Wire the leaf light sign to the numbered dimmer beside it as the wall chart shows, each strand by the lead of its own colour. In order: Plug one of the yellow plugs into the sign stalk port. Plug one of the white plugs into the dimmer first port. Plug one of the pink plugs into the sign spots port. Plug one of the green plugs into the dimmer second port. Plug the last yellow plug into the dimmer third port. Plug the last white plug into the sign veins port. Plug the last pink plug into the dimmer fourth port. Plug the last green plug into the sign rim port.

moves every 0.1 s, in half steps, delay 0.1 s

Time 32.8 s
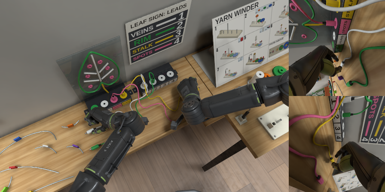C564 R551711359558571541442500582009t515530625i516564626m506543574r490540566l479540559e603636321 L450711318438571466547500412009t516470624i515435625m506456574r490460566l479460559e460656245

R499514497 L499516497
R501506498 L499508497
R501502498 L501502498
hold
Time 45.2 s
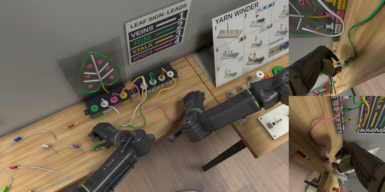C564 R556709341565570529458500591009t515530624i515563625m506543574r490540566l479539560e598634320 L455709302436570468545500411009t515470624i515436625m506456574r490460566l478460559e452658235

R501524498 L501524498
R503514499 L502516496501500498500
R501506498 L504508497
R501502498
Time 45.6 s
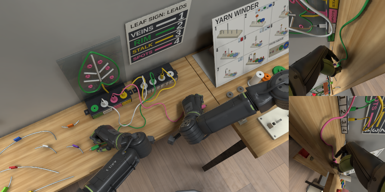C564 R556713342565570530458500591008t515530624i515563625m506543574r490540566l479539560e597636320 L455714302437571468545500411009t515470624i515436625m506456574r490460566l478460559e453660235

hold
hold
R503502499t501504500i500497500 L499500497t500496500i500504500
L499502497
Li501505500
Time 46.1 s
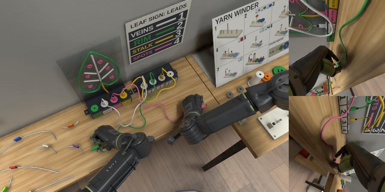C564 R556714342564571530458500591007t514531624i515563625m506543574r490540566l479539560e597636320 L455714302437571469545500411007t514469624i515437626m506456574r490460566l478460559e453660235

Rt501505500i501496500 L499502497t501496500i501506500
Ri501495500 Li501506500
Rt501504500 Lt500497500i501507499
Rt500501499i500498499 Lt500498499i501506498
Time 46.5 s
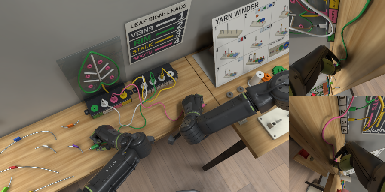C564 R555713342564571530458499591002t515535625i515561626m506543574r490540566l479539560e597636320 L455714302437571469545501411003t515466624i515439627m506456574r490460566l478460559e453660235

R504502497t501506498i501493498m500500499r500500499l500500499 L500502496t501493497i502511496m500500498r500500499l501500499
R504494497t502512496i502488496m501500497r500500497l500500497 L502494496t502487495i503516494m500500497r500500497l501500497
R501482498499500502500t502514496i503485495l501500497 L503482499t502486495i503516494
R496462507496500512500t501512496i502488496m500500497r500500497 L499460506507498490500t501489497i502512496m500500497r500500497
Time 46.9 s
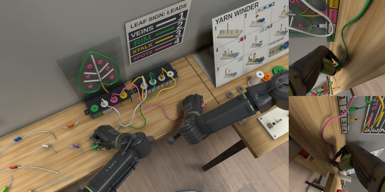C564 R556713342564571530458500591001t515536624i516560625m506543573r490540564l479539558e597635320 L455714302437571468545500411001t515465624i516442626m506456572r490460564l479460558e453660235

R492450514492502523500t501507498i501493498m500500497r500500497l501501497 L497448510514496478500t501493499i501508498m500500497r500500497l500500498e477474488
R489450521486504535500t500506498i500494498m500500497 L495450513520496467500t501495499i501506498m500500497l500500498
R486454526484504543500t501506498m500500497r500500497 L494456520525496461500m500500497r500500497l500500498
R486458531483504548500m500500497l500500498 L492460523527494458500t501494498m500500497r500499498l500499498
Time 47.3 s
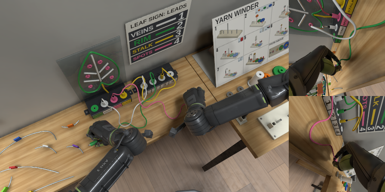C564 R553704345549584523460499592001t515535624i516560625m507543569r491540561l479540555e609629321 L455704305452584476547502412002t515466624i516442626m507456569r490460561l479460555e447655230

R482464533482504550500m500500497r499501498l500501498 L490462527527494458500t501493498m500500497
R480468537482504550500 L489466528530496457500
R478470541483504548500t501507498m500501498l500501499 L488472530530496457500i500506498r499499499e482494470
R478476541482504547500t501509498i501492498m500501498r500501499 L487476532527494458500
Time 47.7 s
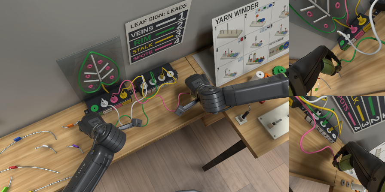C564 R547698353516598510464497593001t515535624i516560625m507544566r490540559l479541553e623628320 L454698312483598494552504415002t515466624i516441626m507456566r490459559l479459553e443654223

R477480542481504549500t501507498i501494498 L488478535527494458500
R476484544482504550500t501508498i501493498r500501499 L488484535530494457500r500499499l500500499
R476486544483504548500t501509497i502491497m500500499r500501499l500500499 L488486535530494457500i501507498
R477492542483504548500t501511497i502490497r500501498 L487492534529496459500i501506498m500500499
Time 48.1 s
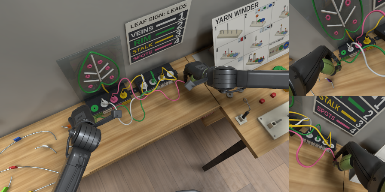C564 R540694362480598496468497595002t515535624i516560625m507545564r490541558l479541552e630631318 L453694321515598515557504418002t515466624i516441625m507456566r490458558l478459553e442656218

R476496541482504550500t501512496i502488496m500500499l500501499 L487496534529496459500
R477502538482504550500t502513495i502487495r500501499 L487500532528494456500t501492498i501507498
R480506537483504548500t502514495i502486495 L488504530527494458500
R481512535487504541500m500501499 L487510529523496465500t501493498i501506498
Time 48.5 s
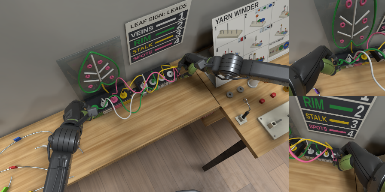C564 R534693371447583485472499596001t515536624i516559625m507545564r490542556l478542551e631637317 L451693330543583535561501421002t515466624i516441626m507456565r490458558l478459552e444661217

R481514535490504531500 L488514527519496474500t501494498
R484514525495504518500t502510497i501491497r499501499 L492514523512498486500
R491510516t501506499i500495499 L495512513e508500515
R495506504m500499501r499500500l500499500 L499506506
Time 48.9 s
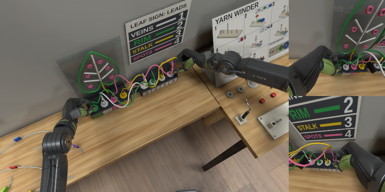C564 R530696378431570482474500597002t515536624i516559625m507546563r490543556l478542551e626643317 L449696336555570545563500422002t515466624i516441625m507456565r490458558l478459552e447664219

R498500499m500499502r500499501l500499501 L499502502
R499500497
Rt501506498r500500501 L501498498500498500500
hold
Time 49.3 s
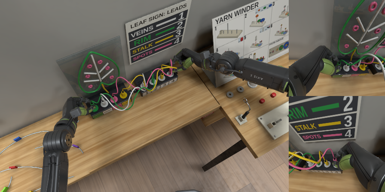C564 R529697378431570482474500597002t515536625i516560626m507544564r490542557l478541552e626644317 L448697337555571545563500422002t515466624i516441625m507456565r490458558l478459552e447664220

hold
hold
hold
hold
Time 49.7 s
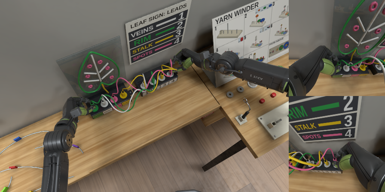C564 R529697378431571482474500597002t515536624i516560626m507545565r490542557l478541552e626644317 L448697337555571545564500423002t515466624i516441625m507456565r490458558l478459552e447664220

R502496496
hold
hold
R500498496
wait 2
R500498496504500500500 L501500498497500496500
